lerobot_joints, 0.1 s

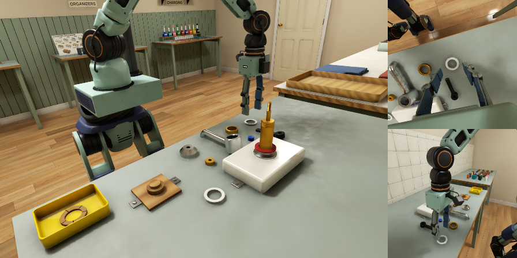R joints -27 38 22 100 -19 45 58, 401 350 70, 0 0 -100, 0 100 0, 62. Torso joints 385. Base. Camera 862 -307 374, -70 57 -44, 65 75 -6
{"j1.pos": -26.8, "j2.pos": 38.5, "j3.pos": 22.1, "j4.pos": 99.7, "j5.pos": -19.3, "j6.pos": 45.2, "j7.pos": 58.5, "grip.pos": 45, "t1.pos": 384.6, "forward.pos": 0.0, "left.pos": 0.0, "turn_left.pos": 0.0}

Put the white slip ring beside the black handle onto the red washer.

{"j1.pos": -27.5, "j2.pos": 40.1, "j3.pos": 21.2, "j4.pos": 100.1, "j5.pos": -20.0, "j6.pos": 43.2, "j7.pos": 59.1, "grip.pos": 45, "t1.pos": 384.6, "forward.pos": 0.0, "left.pos": 0.0, "turn_left.pos": 0.0}
